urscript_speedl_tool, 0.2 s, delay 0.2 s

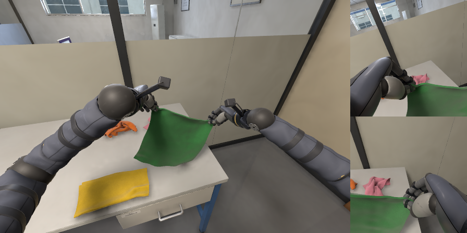R 155 378 498, -57 78 26, 18 -19 97, 0, tips 16 46 121, 20 58 125, 4 55 124, -12 52 122, -28 54 110. L -75 264 436, 31 85 44, 28 36 -89, 0, tips 15 -41 125, 22 -49 125, 4 -49 126, -12 -47 121, -28 -49 109. Base. Head 0 35. Camera 1442, 0 57 82, 100 0 0

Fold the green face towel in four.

speedl(in_tool([0.024, -0.015, -0.077, 0.22, -0.20, -0.52]), a=5) # right
rq_move(255) # right
set_thumb([0.000, 0.000, 0.000]) # right
set_index([0.000, 0.000, 0.000]) # right
set_middle([0.000, 0.000, 0.000]) # right
set_ring([0.000, 0.000, 0.000]) # right
set_little([0.000, 0.000, 0.000]) # right
speedl(in_tool([-0.035, 0.063, 0.018, -0.11, 0.08, -0.07]), a=5) # left
rq_move(255) # left
set_thumb([0.000, 0.000, 0.000]) # left
set_index([0.000, 0.000, 0.000]) # left
set_middle([0.000, 0.000, 0.000]) # left
set_ring([0.000, 0.000, 0.000]) # left
set_little([0.000, 0.000, 0.000]) # left
set_base([0.000, 0.000, 0.00])
set_head([0.00, 0.00])
